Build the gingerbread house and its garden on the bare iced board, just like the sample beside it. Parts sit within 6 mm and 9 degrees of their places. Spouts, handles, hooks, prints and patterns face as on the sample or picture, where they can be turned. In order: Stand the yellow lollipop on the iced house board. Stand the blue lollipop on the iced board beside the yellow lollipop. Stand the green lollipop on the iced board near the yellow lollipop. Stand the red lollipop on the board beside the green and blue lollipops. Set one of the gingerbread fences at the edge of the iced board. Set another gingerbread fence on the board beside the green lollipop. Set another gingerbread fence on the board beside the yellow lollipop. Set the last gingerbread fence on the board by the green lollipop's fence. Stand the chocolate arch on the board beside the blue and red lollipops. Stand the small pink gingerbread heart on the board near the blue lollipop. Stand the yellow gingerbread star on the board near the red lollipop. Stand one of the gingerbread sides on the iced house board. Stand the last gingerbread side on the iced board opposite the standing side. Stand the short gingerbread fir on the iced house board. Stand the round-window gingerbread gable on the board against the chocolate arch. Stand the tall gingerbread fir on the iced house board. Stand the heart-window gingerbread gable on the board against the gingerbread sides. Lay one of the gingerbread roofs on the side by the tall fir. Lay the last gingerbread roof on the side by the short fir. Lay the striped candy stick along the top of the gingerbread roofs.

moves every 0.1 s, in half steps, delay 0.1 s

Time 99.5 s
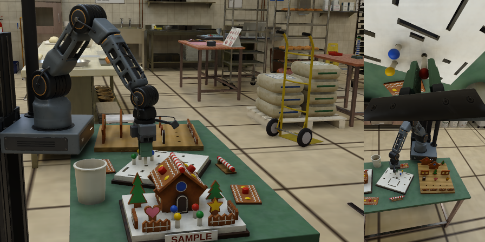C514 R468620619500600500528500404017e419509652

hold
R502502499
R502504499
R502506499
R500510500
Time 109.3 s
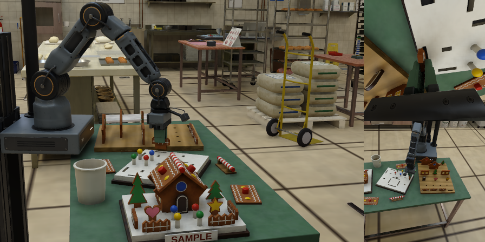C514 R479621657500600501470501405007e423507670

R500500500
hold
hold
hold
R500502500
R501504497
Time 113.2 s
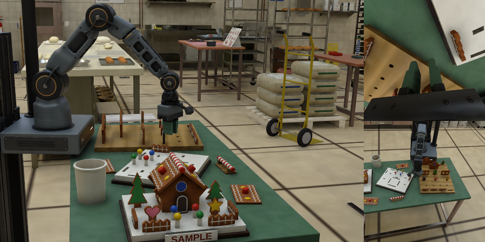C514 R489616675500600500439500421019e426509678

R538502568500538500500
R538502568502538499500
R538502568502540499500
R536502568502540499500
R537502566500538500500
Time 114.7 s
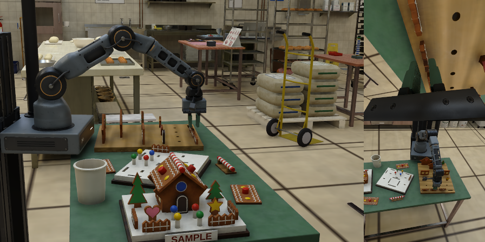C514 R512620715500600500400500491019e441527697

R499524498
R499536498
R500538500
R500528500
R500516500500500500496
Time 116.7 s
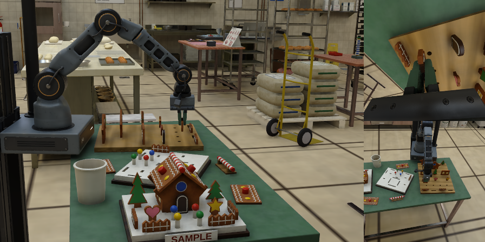C514 R498612691500600500400500500007e430512685

R445494404500510500500
R447494403498510501500
R447494403498510501500
R445494404499510503500
R445494404501510502500
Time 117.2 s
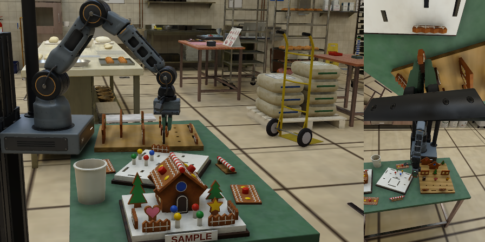C514 R484610666501600500400501510007e420504674

R447494403500510500500
R447492403498510501500
R445492404498510501500
R445494404498510501500
R444494402498510501500
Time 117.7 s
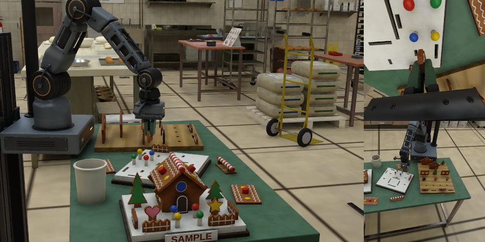C514 R470608641500600501402500519007e412501665

R447494403498510501500
R449500406498510501500
R454512413498508501500
R464534432500506500500
R476554453500504500500
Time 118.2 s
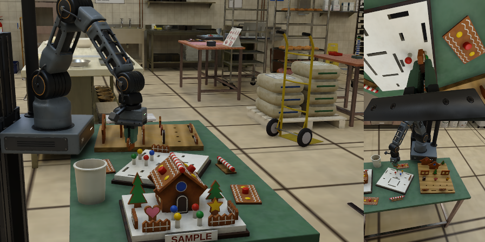C514 R456609617500600500404500527007e407501656

R489560476
R497556492
R500534500
hold
hold
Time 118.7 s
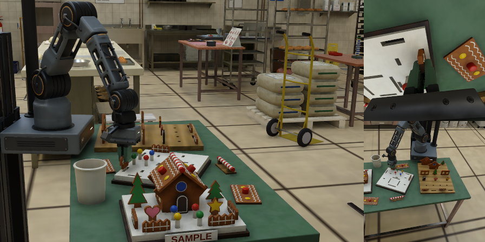C514 R452622610500600500404500529007e412507648

hold
R503502501
R503504501
R503506501
R503510501
R500514500
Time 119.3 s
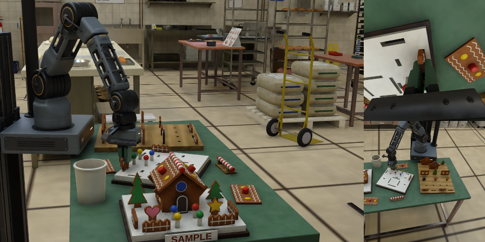C514 R453622610500600500404500529007e412507647

R500518500
R500520500
R500518500
hold
hold
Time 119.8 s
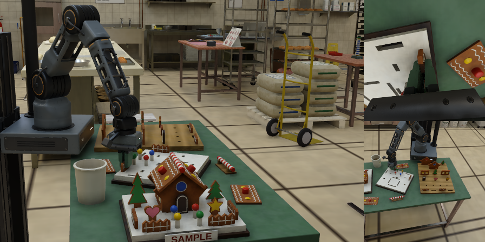C514 R453627610500600500404500529007e414510646

R500502500
hold
R500502500500500500512
hold
hold
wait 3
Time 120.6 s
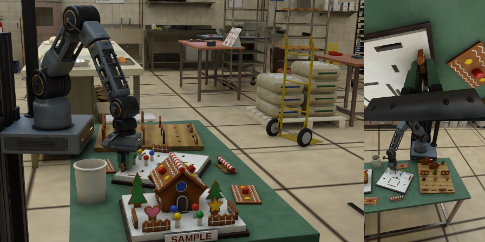C514 R453627611500600500404500529018e415510645

hold
hold
hold
R500474500
R502450503
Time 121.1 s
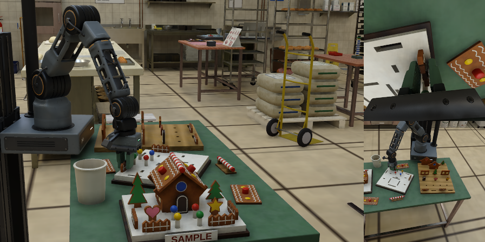C514 R453627611500600500404500529019e415510645

R509442525500498500500
R522454550500496500500
R536474575500494500500
R543490594500492500500
R546498601500492500500
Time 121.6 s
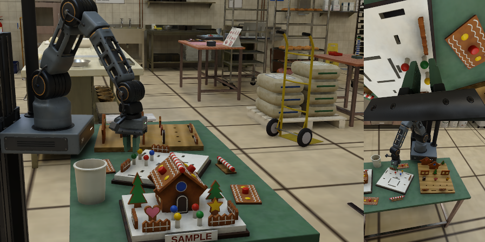C514 R458616622500600500403500526019e411503654

R546498601501490502500
R546498601500490500500
R546500601502492499500
R547500603502492499500
R546500601502490499500
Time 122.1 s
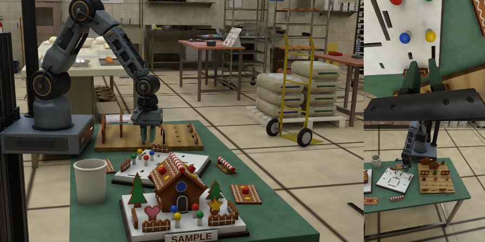C514 R470615649500600500402500518019e415502666

R548498600500490500500
R546498601500492500500
R547500603503492501500
R547500603503490501500
R546498601502490499500
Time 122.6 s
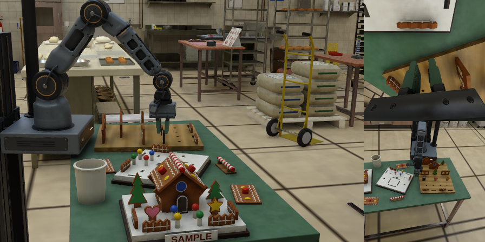C514 R482615675499600500400499510019e421505677

R548498600502490499500
R546498601502492499500
R546500601500492500500
R546498601500492500500
R548498600502490499500
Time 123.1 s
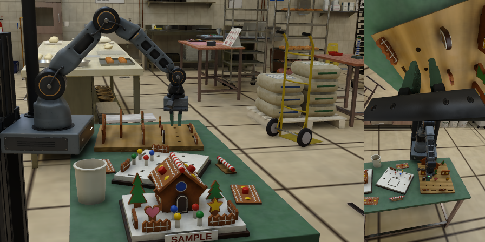C514 R494615702499600499400499502019e428511689

R548498600502490499500
R545500600500492500500
R544504598500492500500
R541512590502492499500
R531526568502494499500
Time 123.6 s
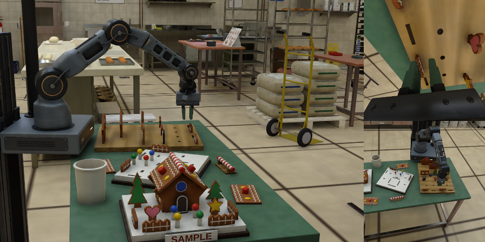C514 R507615728500600499400500494019e436523701

R519536543502496499500
R509526518
R503510505
hold
hold
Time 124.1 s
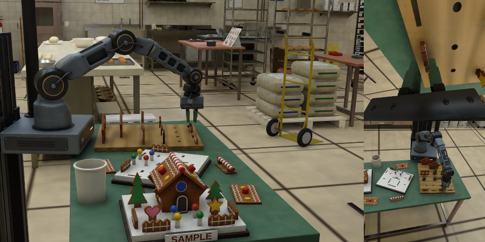C514 R510620736500600500400500491019e440532707

R500510500500500500495
R500522500
R500534500
R500538500
R499530498500500500496
